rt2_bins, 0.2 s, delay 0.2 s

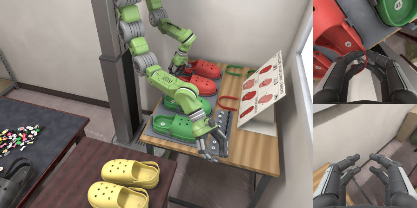R 580 -586 202, 63 -48 -61, -65 -76 -8, 21, tips 18 -19 147, 18 19 147, -18 19 147, -18 -19 147. L 248 4 115, -24 3 -97, -59 -80 13, 0, tips 19 8 145, 18 -7 146, -18 -8 146, -18 8 146. Base. Camera 557 -1125 898, -27 70 -66, 94 34 -3

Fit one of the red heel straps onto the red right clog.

0 128 128 128 128 128 128 211 128 128 128 128 128 128 128 128 128 128 128 128 128 128 119 128 128 128 255 128 128 128 128 128 128 128 128 128 128 128 128 128 128 128
